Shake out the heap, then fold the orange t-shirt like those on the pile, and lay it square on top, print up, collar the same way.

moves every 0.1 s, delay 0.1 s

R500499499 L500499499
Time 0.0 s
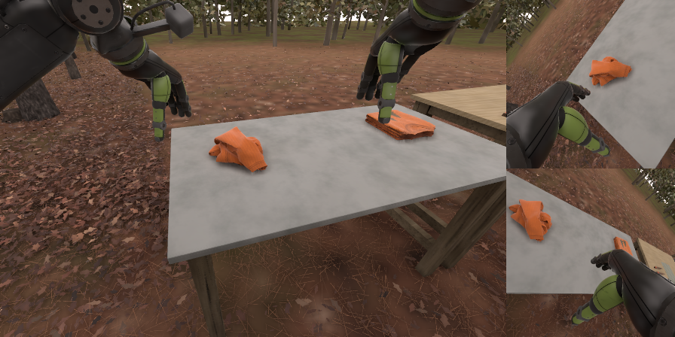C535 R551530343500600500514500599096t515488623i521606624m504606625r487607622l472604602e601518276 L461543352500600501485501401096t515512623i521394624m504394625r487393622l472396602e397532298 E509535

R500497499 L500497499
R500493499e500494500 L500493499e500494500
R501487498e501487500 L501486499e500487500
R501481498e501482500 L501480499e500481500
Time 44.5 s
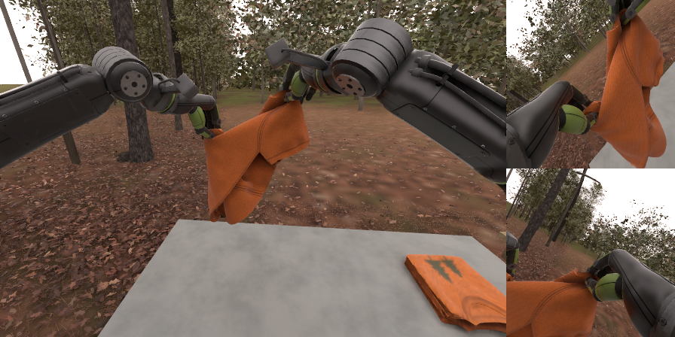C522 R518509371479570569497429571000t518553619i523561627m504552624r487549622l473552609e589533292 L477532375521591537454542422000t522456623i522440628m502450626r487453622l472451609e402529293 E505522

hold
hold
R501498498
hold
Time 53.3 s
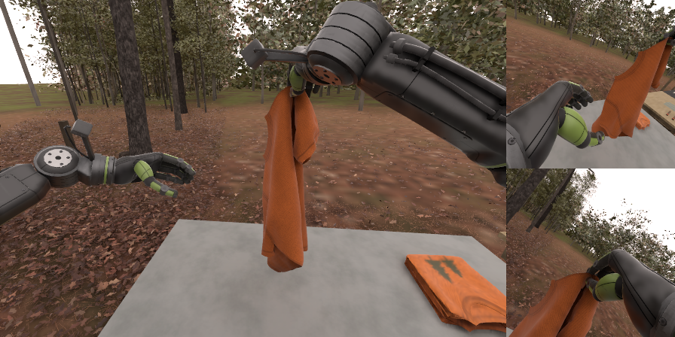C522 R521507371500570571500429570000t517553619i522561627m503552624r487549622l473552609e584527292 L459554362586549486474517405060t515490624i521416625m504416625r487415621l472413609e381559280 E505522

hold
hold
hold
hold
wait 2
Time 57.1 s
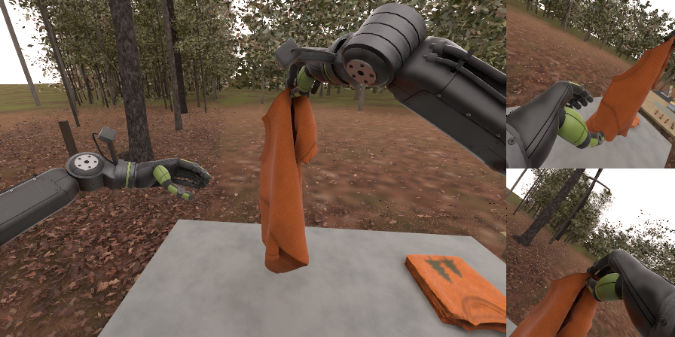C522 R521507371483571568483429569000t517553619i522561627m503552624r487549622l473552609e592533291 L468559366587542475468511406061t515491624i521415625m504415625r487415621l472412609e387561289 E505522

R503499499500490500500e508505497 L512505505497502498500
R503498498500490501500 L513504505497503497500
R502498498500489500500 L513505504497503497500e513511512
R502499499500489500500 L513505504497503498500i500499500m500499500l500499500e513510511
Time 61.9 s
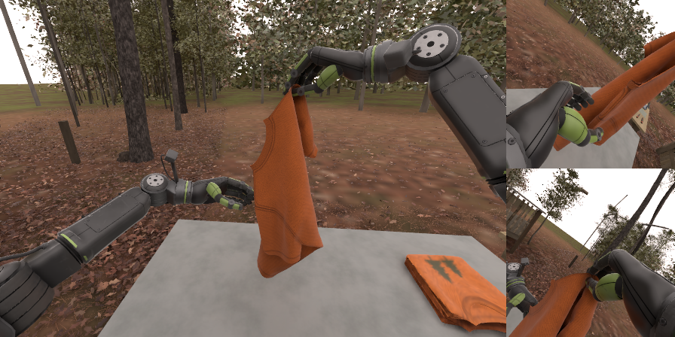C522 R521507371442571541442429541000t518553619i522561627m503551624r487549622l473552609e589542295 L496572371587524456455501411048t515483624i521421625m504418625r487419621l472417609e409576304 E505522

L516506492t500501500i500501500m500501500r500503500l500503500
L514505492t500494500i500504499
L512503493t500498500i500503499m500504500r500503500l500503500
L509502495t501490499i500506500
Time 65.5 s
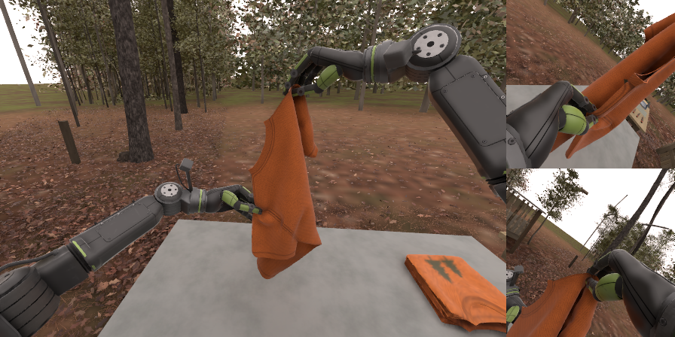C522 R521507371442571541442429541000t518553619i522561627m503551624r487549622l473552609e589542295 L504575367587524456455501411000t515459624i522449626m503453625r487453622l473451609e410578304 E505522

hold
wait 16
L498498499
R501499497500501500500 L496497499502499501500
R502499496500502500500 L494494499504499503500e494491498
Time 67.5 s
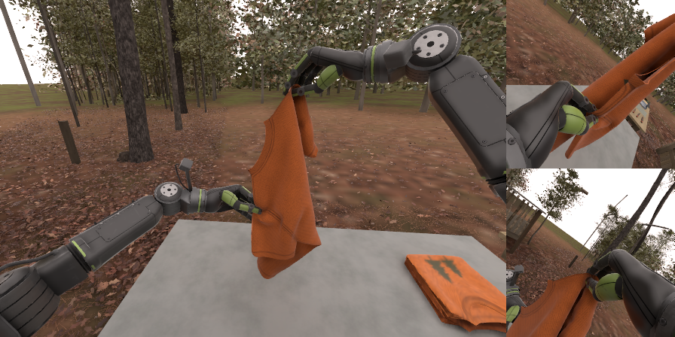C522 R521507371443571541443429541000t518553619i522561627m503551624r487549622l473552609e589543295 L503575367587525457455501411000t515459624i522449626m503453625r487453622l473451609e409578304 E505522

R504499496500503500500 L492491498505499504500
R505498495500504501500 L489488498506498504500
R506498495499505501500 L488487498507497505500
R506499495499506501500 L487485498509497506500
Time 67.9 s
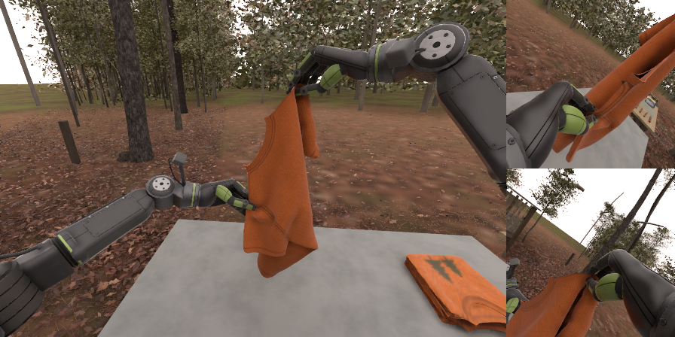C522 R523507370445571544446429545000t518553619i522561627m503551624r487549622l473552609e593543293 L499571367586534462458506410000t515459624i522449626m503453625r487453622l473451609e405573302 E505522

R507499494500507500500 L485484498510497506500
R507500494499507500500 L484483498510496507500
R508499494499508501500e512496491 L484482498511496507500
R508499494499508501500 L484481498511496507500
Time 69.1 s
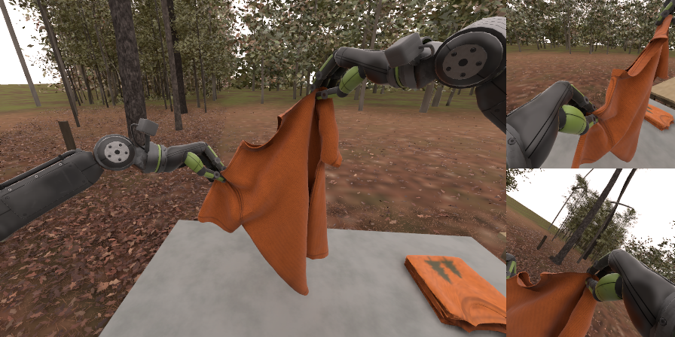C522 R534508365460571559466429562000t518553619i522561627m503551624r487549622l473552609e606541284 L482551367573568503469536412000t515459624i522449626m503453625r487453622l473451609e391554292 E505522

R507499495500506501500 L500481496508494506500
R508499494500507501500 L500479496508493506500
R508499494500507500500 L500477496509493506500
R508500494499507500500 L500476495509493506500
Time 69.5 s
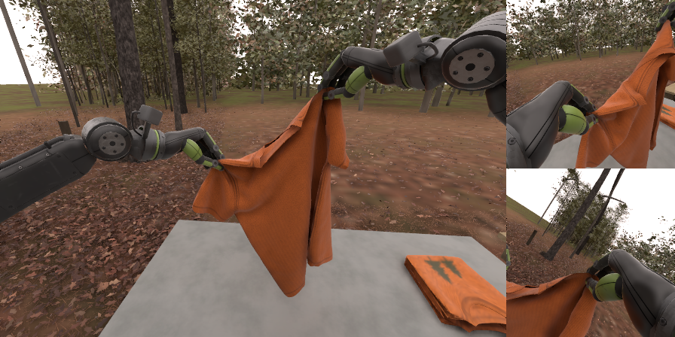C522 R537508364466570563473429565000t518553619i522561627m503551624r487549622l473552609e608540281 L481542367566573519474545415000t515459624i522449626m503453625r487453622l473451609e390548290 E505522

R508500494499507501500 L501476495508493506500e503481496
R509501495500507501500 L501475495509492507500
R509501495500507500500 L501474495509492507500
R509499494500508501500 L502474495509492507500
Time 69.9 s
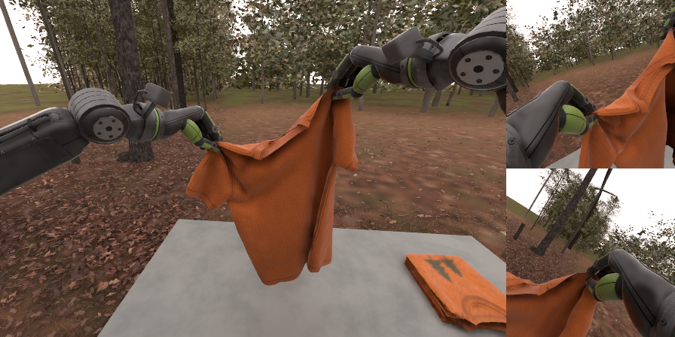C522 R541508362472570565481429568000t518553619i522561627m503551624r487549622l473552609e609539280 L481531366555575535479554418000t515459624i522449626m503453625r487453622l473451609e391539288 E505522

R508500494500508501500e504496494 L501475496509492507500
R508501495500507501500 L501475496508492506500
R508501495500506500500 L501476496508492506500
R507500495500506500500 L501478496508493506500
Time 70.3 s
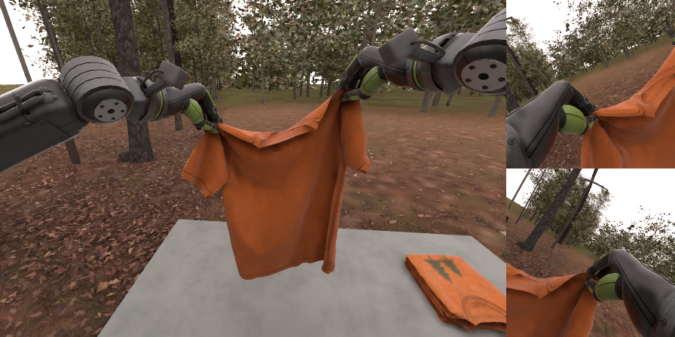C522 R545508360478570568490429570000t518553619i522561627m503551624r487549622l473552609e611538277 L481521366543575551483562423000t515459624i522449626m503453625r487453622l473451609e394533288 E505522

R506500496499506500500 L501479496507493505500
R506501496499505501500 L500481496506494504500
R505501496500505501500 L500483497506495504500
R504501497500504500500 L500486497505495504500
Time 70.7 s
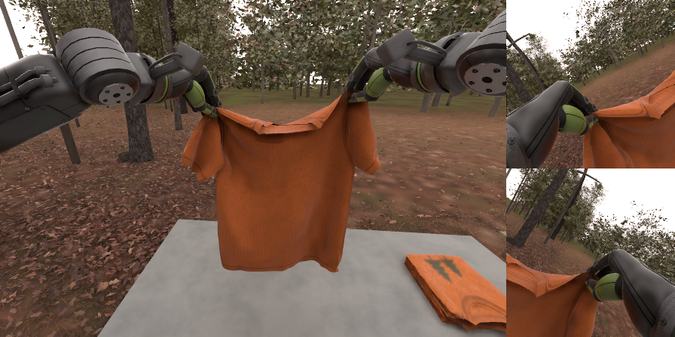C522 R548509359483570569496429571000t518553619i522562627m503551624r487549622l473552609e612538276 L480513365533572562485568428000t515459624i522449626m503453625r487453622l473451609e397528289 E505522

R503500497500503500500 L500488497504496503500
R502499497500502500500 L500491498502497502500
R501499498500502500500 L500494499501498501500e502494498
hold
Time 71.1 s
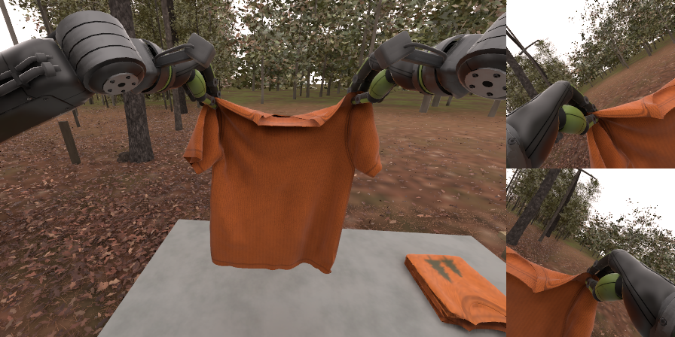C522 R549509359485570570499429571000t518553619i522562627m503551624r487549622l473552609e612537276 L480509365527570566487570430000t515459624i522449626m503453625r487453622l473451609e399525288 E505522

hold
L500499498
hold
hold
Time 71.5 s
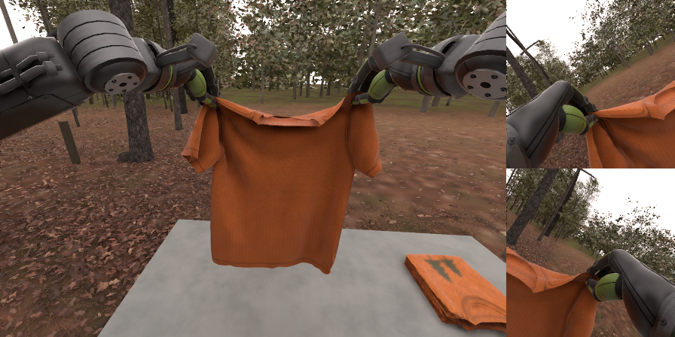C522 R549509359485570570499429571000t518553619i522562627m503551624r487549622l473552609e612537276 L480509365527570566487570430000t515459624i522449626m503453625r487453622l473451609e399525288 E505522

hold
hold
hold
hold
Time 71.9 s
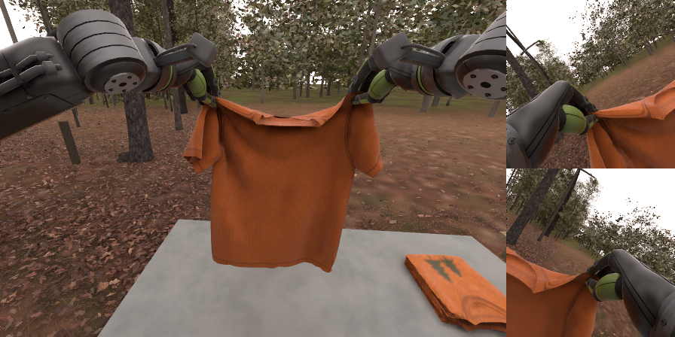C522 R549509359485570570499429571000t518553619i522562627m503551624r487549622l473552609e612537276 L480509365527570566487570430000t515459624i522449626m503453625r487453622l473451609e399525288 E505522

hold
hold
hold
hold
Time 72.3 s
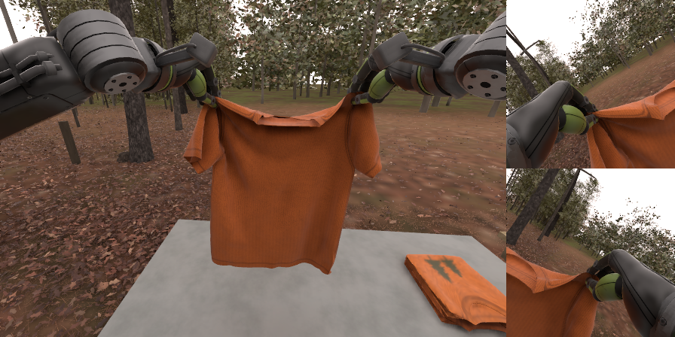C522 R549509359485570570499429571000t518553619i522562627m503551624r487549622l473552609e612537276 L480509365527570566487570430000t515459624i522449626m503453625r487453622l473451609e399525288 E505522

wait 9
R501488499496502500500 L499488499496498501500
R502480500491503500500 L498480500491497502500
R502483499488502500500 L498483499489498502500
R502501501487501500500 L498501501488499502500
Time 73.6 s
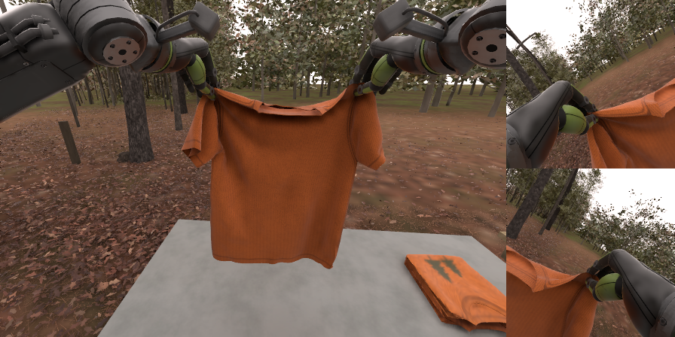C522 R549505359487578562501438578000t518553619i522561627m503551624r487549622l473551609e607531278 L480504365524578558487562423000t515459624i522449626m503453625r487453622l473451609e404520288 E505522

R502545510484501501500e500510506 L499545511484500503500e504509509
R503582518481501501500e508528507 L501582519481500503500e498523515
R503564515487500500500 L501565516487500502500e498519512
R501513503 L500514503
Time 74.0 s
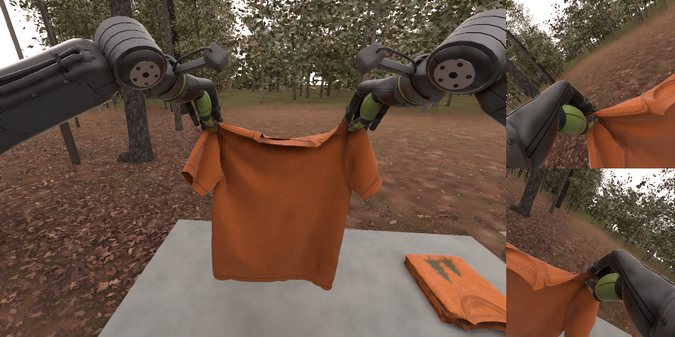C522 R550529364487590542502458591000t518553619i522561627m503552624r487549622l473551609e608538280 L480529370521590539485542411000t515458624i522449626m503453625r487453622l473451609e405526292 E505522

R499445482 L497445482
R497402468 L497401467e527458487
R496424473 L498424472e524466489
R498482493498500500500 L500482492498500501500
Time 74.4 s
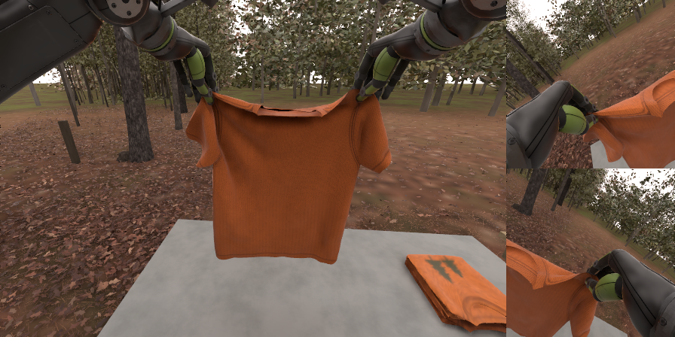C522 R550502355487589543501457590000t518553619i522562627m503551624r487549622l473551609e600523280 L479502362521589540485543411000t515458624i522449626m503453625r487453622l473451609e412514289 E505522

R502553522487501500500e501518511 L502553522487500502500
R504596537477501501500e504534518 L504596537478499503500
R503574527482500501500e503527513 L502575528483499503500
R500517506 L501517506494500501500
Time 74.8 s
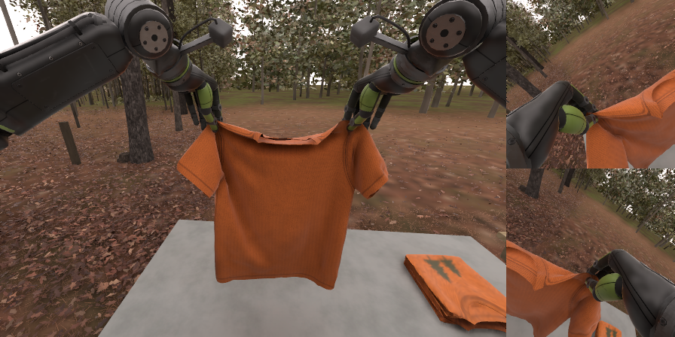C522 R550530364486597521502479598000t518553619i522561627m503552624r487549622l473552609e600533283 L480530370517597518485521403000t515458624i522449626m503453625r487453622l473451609e413522294 E505522

R498444478503500500500 L498443478503500499500
R497400463507500499500 L496399463506500499500e527459481
R497423471 L497424471505501500500
R499483493500500500500 L499484492500500501500
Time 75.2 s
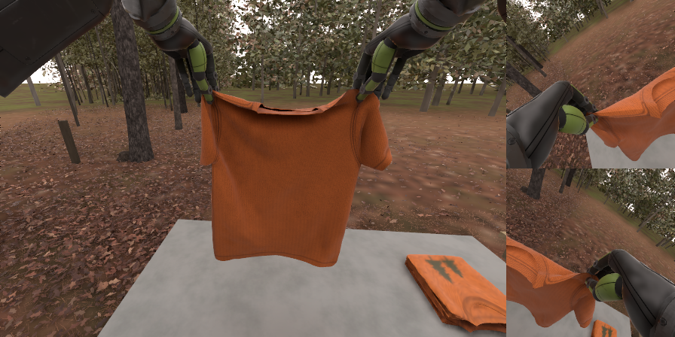C522 R550501355487596526502474596000t518553619i522562627m503551624r487549622l473551609e592518283 L479501362518595524484527405000t515458624i522449626m503453625r487453622l473451609e420510291 E505522

R501555515490501500500e512524509 L501556515490500502500
R502598522482500500500e522543513 L503598522482500503500
R501575514486500501500e516533508 L501574514486500502500
R500525501 L500525502
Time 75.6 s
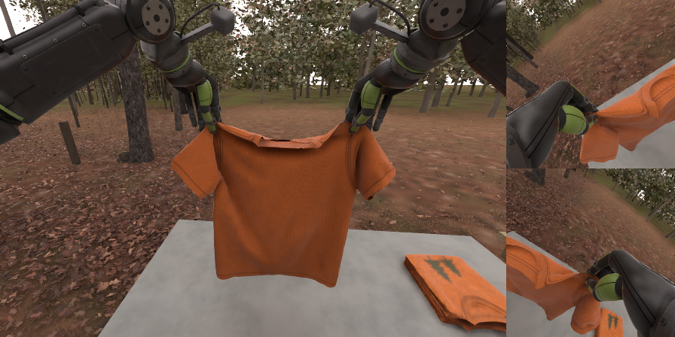C522 R550530359486599509502492600000t518553619i522562627m503552624r487549622l473551609e598530284 L479529365515599506484508402000t515458623i522449626m503453625r487453622l473451609e415520294 E505522

hold
hold
hold
hold
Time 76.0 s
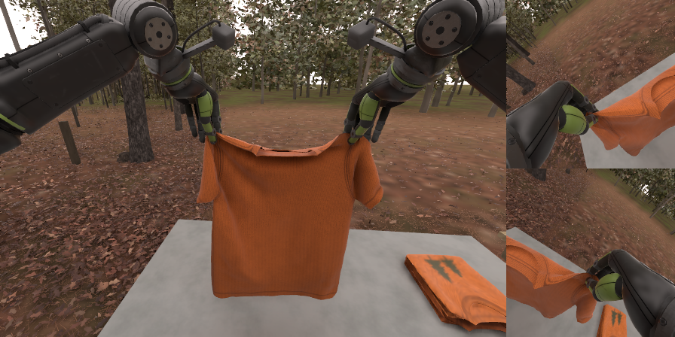C522 R550528358486599510502491600000t518553619i522562627m503552624r487549622l473551609e599530286 L479528365515599507484509402000t515458623i522449626m503453625r487453622l473451609e415521297 E505522

hold
hold
hold
hold
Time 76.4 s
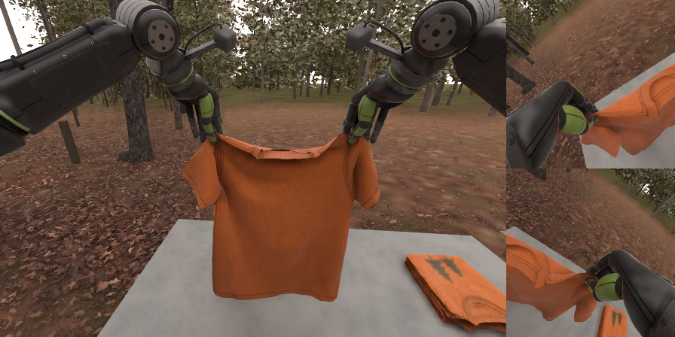C522 R550529359486599509502491600000t518553619i522562627m503552624r487549622l473551609e598530284 L479529365515599506484508402000t515458624i522449626m503453625r487453622l473451609e415521295 E505522

L499497496
R499498497 L499497496
R499498498
hold
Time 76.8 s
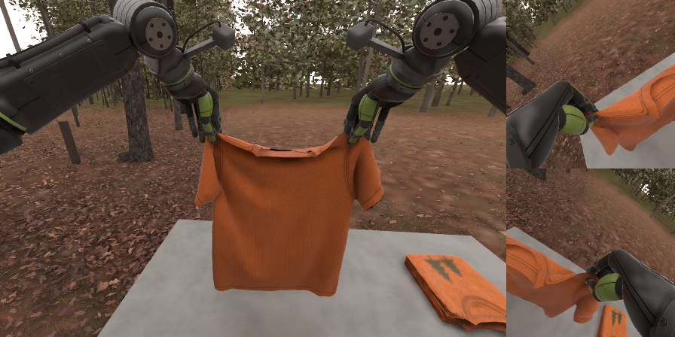C522 R550529358486599509502491600000t518553619i522562627m503552624r487549622l473551609e598530285 L479529365515599506484509402000t515458623i522449626m503453625r487453622l473451609e415521296 E505522

hold
hold
hold
hold
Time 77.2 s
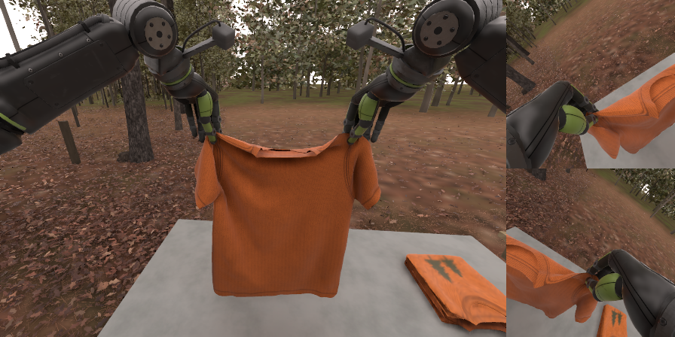C522 R550529358486599509502491600000t518553619i522562627m503552624r487549622l473551609e598530285 L479529364515599506484509402000t515458623i522449626m503453625r487453622l473451609e415521296 E505522

hold
hold
hold
hold
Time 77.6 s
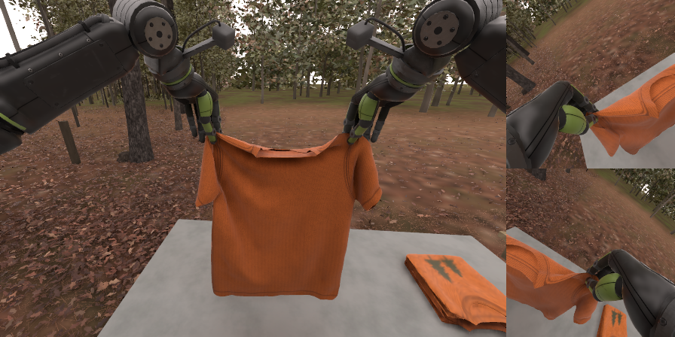C522 R550529358486599509502491600000t518553619i522562627m503552624r487549622l473551609e598530285 L479529364515599506484509402000t515458623i522449626m503453625r487453622l473451609e415521296 E505522

hold
hold
hold
hold
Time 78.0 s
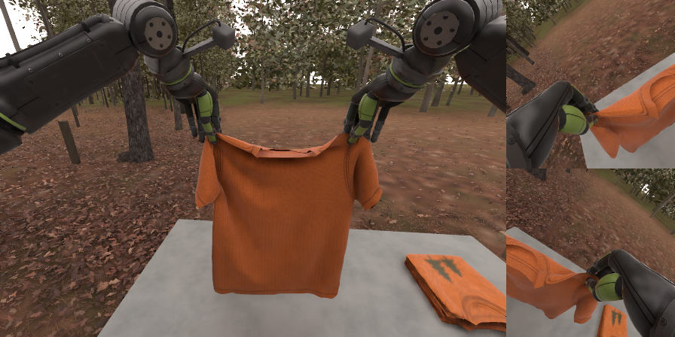C522 R550529358486599509502491600000t518553619i522562627m503552624r487549622l473551609e598530285 L479529364515599506484509402000t515458623i522449626m503453625r487453622l473451609e415521296 E505522

hold
hold
hold
hold
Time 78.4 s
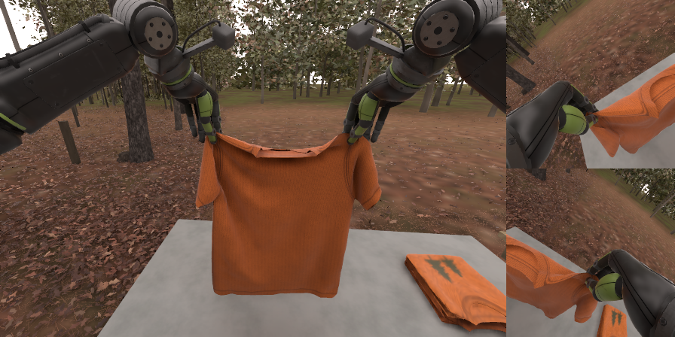C522 R550529358486599509502491600000t518553619i522562627m503552624r487549622l473551609e598530285 L479529364515599506484509402000t515458623i522449626m503453625r487453622l473451609e415521296 E505522

hold
hold
hold
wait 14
E498512
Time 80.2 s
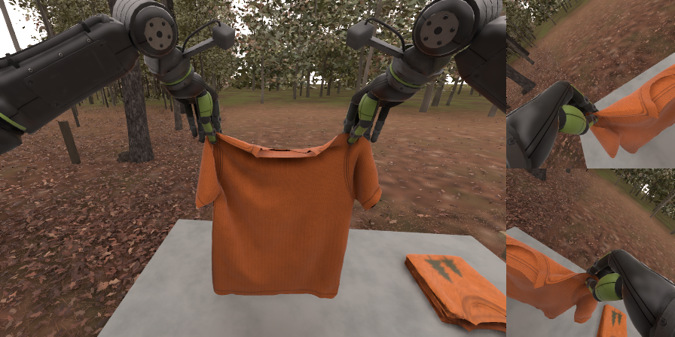C522 R550529358486599509502491600000t518553619i522562627m503552624r487549622l473551609e598530285 L479529364515599506484509402000t515458623i522449626m503453625r487453622l473451609e415521296 E505522

E494539
E489572
E485597
E484605
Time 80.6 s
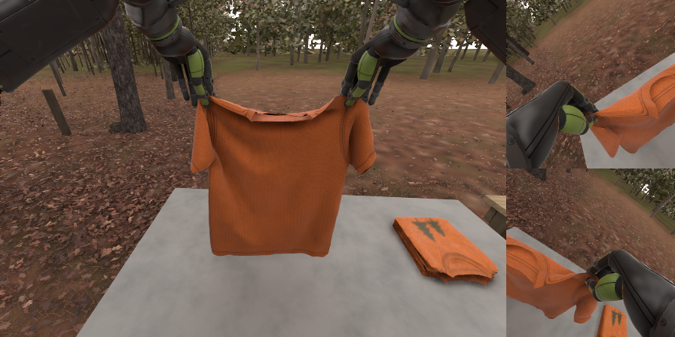C536 R545523361486599509499491600000t518553619i522562627m503552624r487549622l473551609e596524289 L474523365515599507487509401000t515458623i522449626m503453625r487453622l473451609e412515294 E503536

E486591
E491560
hold
hold
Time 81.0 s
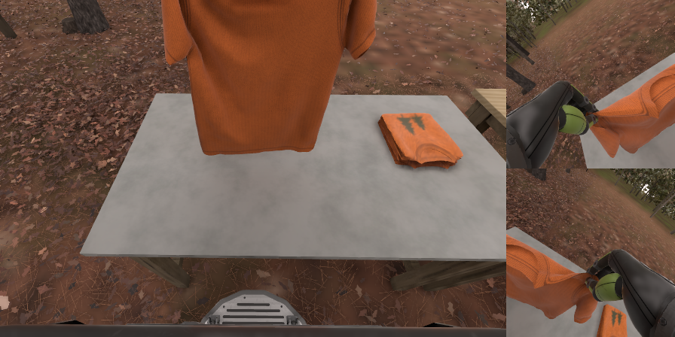C554 R539517367485599508494491599000t518553619i522562627m503552624r487549622l473551609e593518297 L468517368515599507492509401000t515458623i522449626m503453625r487453622l473451609e410509294 E500554

hold
hold
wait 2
R500499497 L499499496
R500499494 L499499494
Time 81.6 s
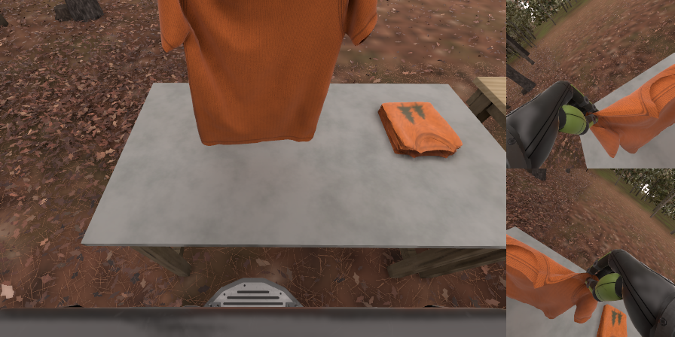C555 R539516367485599508494491599000t518553619i522562627m503552624r487549622l473551609e593518297 L468516367515599507492509401000t515458623i522449626m503453625r487453622l473451609e409508294 E500555

R500500489 L500499490
R500500486 L500500486
R500500482499500500500 L500500481
R500500478 L500500478499500500500
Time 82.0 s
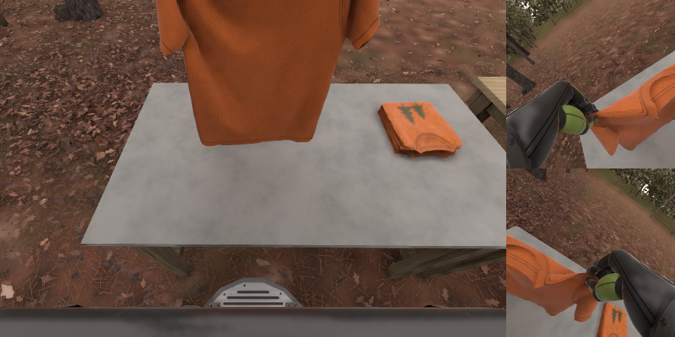C555 R539517362485599508494491599000t518553619i522562627m503552624r487549622l473551609e596518296 L468517362514599508492509401000t515458623i522449626m503453625r487453622l473451609e406509292 E500555

R500501475 L500501476e489498491
R500502473 L499502474e488498489
R500502471 L499502471
R500502469499500499500 L500503469499500500500
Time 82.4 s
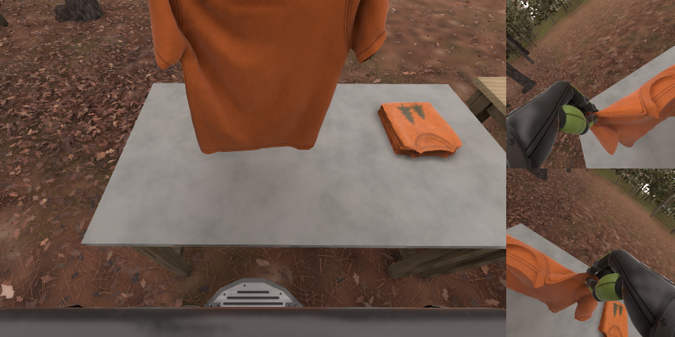C555 R539518350485599508494492599000t518553619i522562627m503552624r487549622l473551609e601520293 L468518351514599507492508401000t515458623i522449626m503453625r487453622l473451609e400508287 E500555

R499502468 L500502467i495528485
R499503467 L500503467499500500500
R500503466499500500500 L500503466
R500503465498500500500e511499489 L500503466t506459474e490498488
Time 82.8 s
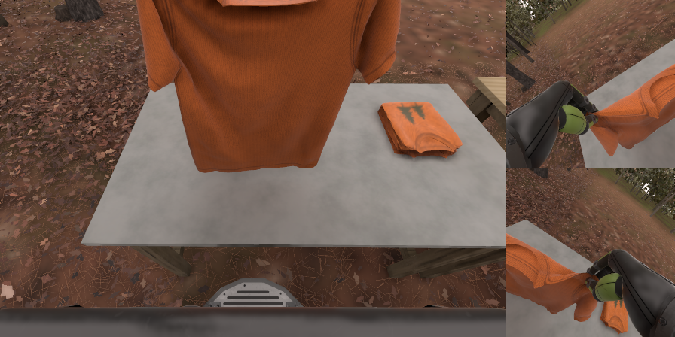C555 R539520337486599507494492600000t518553619i522562627m503552624r487549622l473551609e606520289 L468520337515599507492508401000t515458623i522449626m503453625r487453622l473451609e395509283 E500555

R500504466e510498489 L500504466498500500500e490498487
R500505467e511496486 L500504466
R500505468499499500500e511494484 L500504467
R500505469e509495486 L499505469
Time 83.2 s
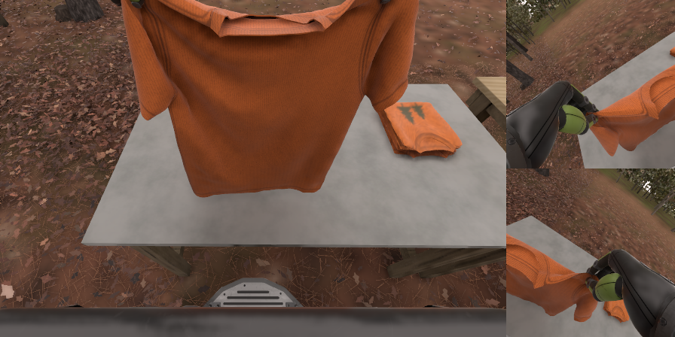C555 R539522323486599506494493600000t518553619i522562627m503552624r487549622l473551609e611519283 L467522323515599506493507400000t515458623i522449626m503453625r487453622l473451609e391509277 E500555

R500505470499500500500e507498490 L500506471
R500506472e506499492 L500506473
R500506476499500500500e505499493 L500506475499501501500
R499506478 L500506477
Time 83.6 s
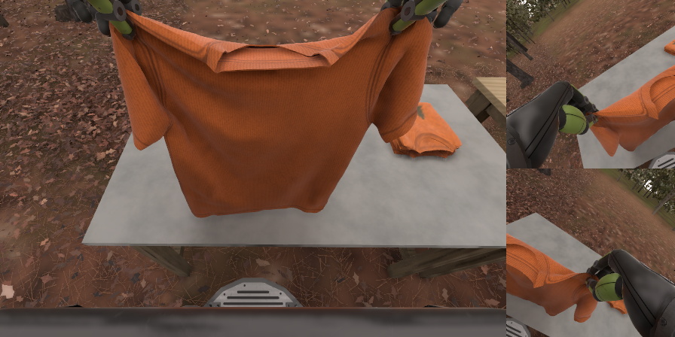C555 R539526311486599505494494600000t518553619i522562627m503552624r487549622l473551609e614518279 L467526312514599505492506401000t515458623i522449626m503453625r487453622l473451609e388509273 E500555

R500507481 L500507481499500500500
R500507484499500500500 L500507485
R500507489 L500507489
R500508494 L500508494
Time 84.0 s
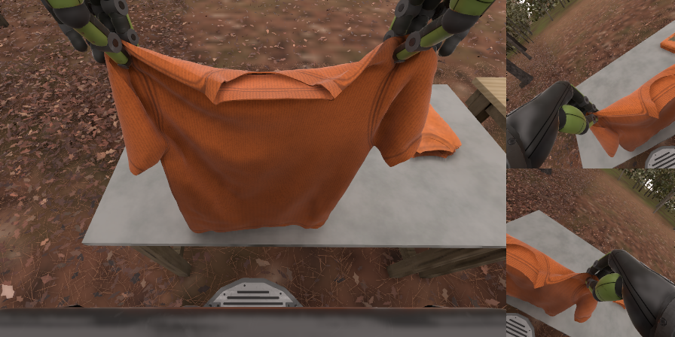C555 R539529305486599505494494600000t518553619i522562627m503552624r487549622l473551609e615519277 L467529305514599505492506400000t515458623i522449626m503453625r487453622l473451609e386510272 E500555

R500512500 L500511500
R500515506 L500515506
R500520513 L500520513
R500524518 L500524518
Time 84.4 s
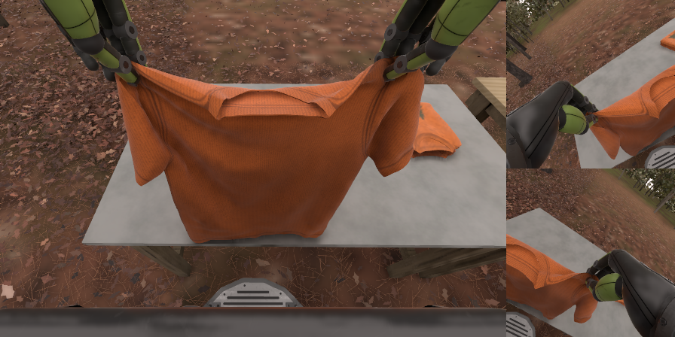C555 R539536307486599504494495600000t518553619i522562627m503552624r487549622l473551609e617523278 L467536308514599504492506400000t515458623i522449626m503453625r487453622l473451609e385513273 E500555

R500525521 L499526521
R500524522 L499525522
R500524523 L500524524
R500523525500500499500 L500522525500499501500
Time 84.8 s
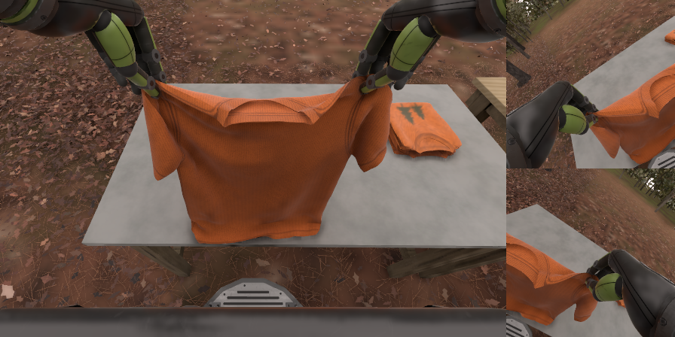C555 R539547317486599504494495600000t518553619i522562627m503552624r487549622l473551609e618530280 L467547318515599504492505400000t515458623i522449626m503453625r487453622l473451609e384519277 E500555

R500522528500501499500 L500522528e504507510
R500521530500501499500 L500522530499499501500
R500521530499501499500 L499522531
R500521531 L500522532500499501500
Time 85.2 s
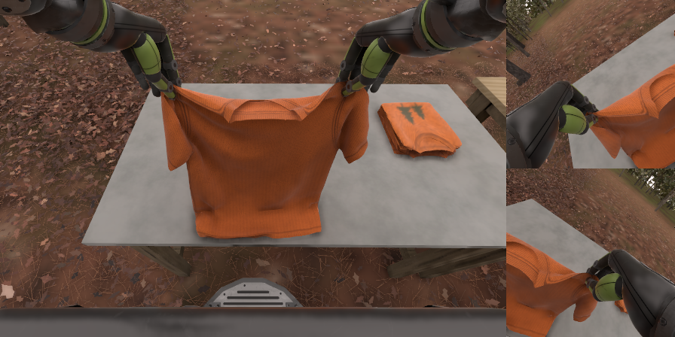C555 R539557330488599502495497600000t518553619i522562627m503552624r487549622l473551609e617535284 L467557331513599502493503400000t515458623i522449626m503453625r487453622l473451609e386522282 E500555

R500521530500501499500 L500522531500499501500
R500522529499501499500 L500522530499499501500
R500521529499501499500 L499522529499499501500
R500522530499501499500 L499521529499499501500e510507513
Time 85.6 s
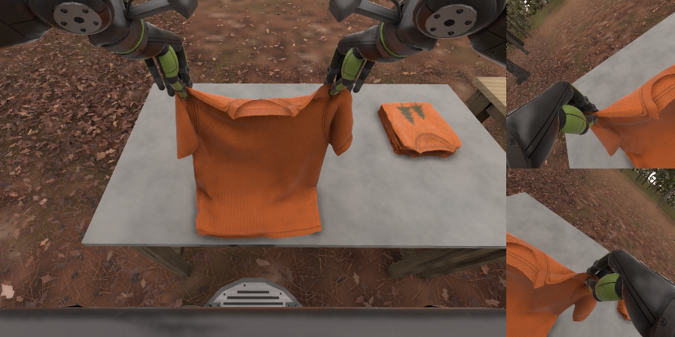C555 R539567344489599501496499600000t518553619i522562627m503552624r487549622l473551609e614541288 L467567344511599501494501400000t515458623i522449626m503453625r487453622l473451609e390527289 E500555

R500522529 L500521529499499501500
R501522528499501500500 L500521529
R501521528 L500522528500499500500
R500522527500501499500 L500522527500499501500
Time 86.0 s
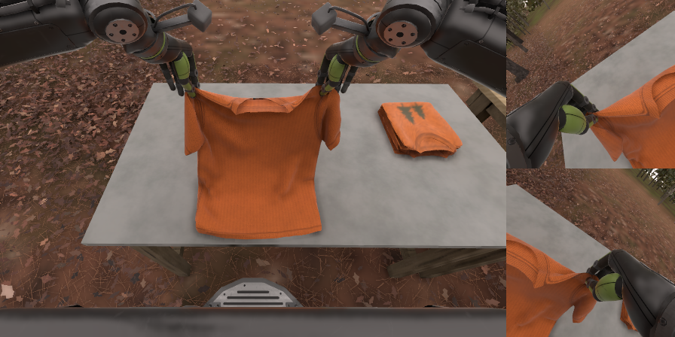C555 R539577357490599499497501600000t518553619i522562627m503552624r487549622l473551609e610545293 L468577357510599499495499400000t515458623i522449626m503453625r487453622l473451609e394531294 E500555

R500522526e491507509 L500522526
R500521526501501499500 L500522526501499501500
R500521525 L499522524501498501500
R500521523501501499500 L499521523
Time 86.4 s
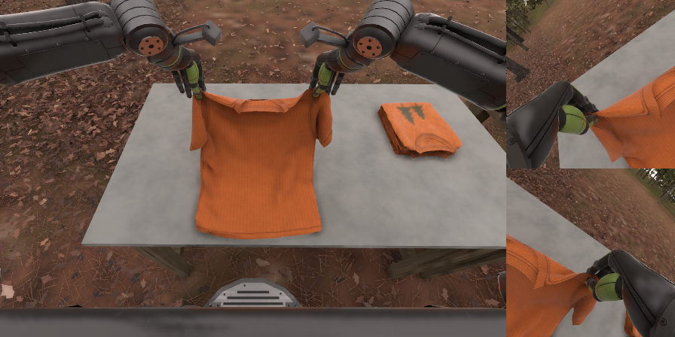C555 R539587368491600499498501600000t518553619i522562627m503552624r487549622l473551609e605549297 L468587369509600499497499400000t515458623i522449626m503453625r487453622l473451609e399536300 E500555

R500520522502501499500 L500520522502499501500e512510510
R500520522 L500520522e513510510
R500521523502501500500 L500520522502499501500e514510510
R500520523502502499500 L500520523
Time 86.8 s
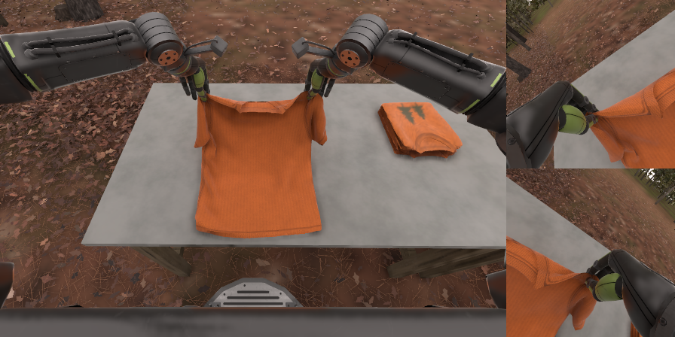C555 R539597379492600500499499600000t518553619i522562627m503552624r487549622l473551609e600553301 L468597379508600500498501400000t515458623i522449626m503453625r487453622l473451609e405540304 E500555

R500519520502501499500 L500519521502499500500
R500516517502501500500 L500516517502499500500
R500511512502501500500 L499511512502500501500
R500506507 L500507507
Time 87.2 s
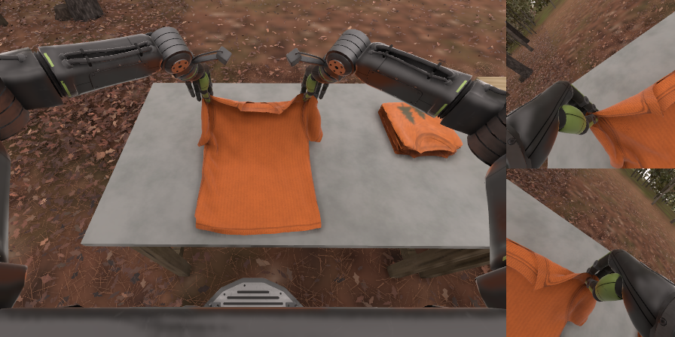C555 R539604387493600502501498600000t518553619i522562627m503552624r487549622l473551609e596557303 L468604387507600502499502400000t515458623i522449626m503453625r487453622l473451609e410545307 E500555

R500502503501500499500 L500503503
R500500500 L500500500501499500500
hold
hold
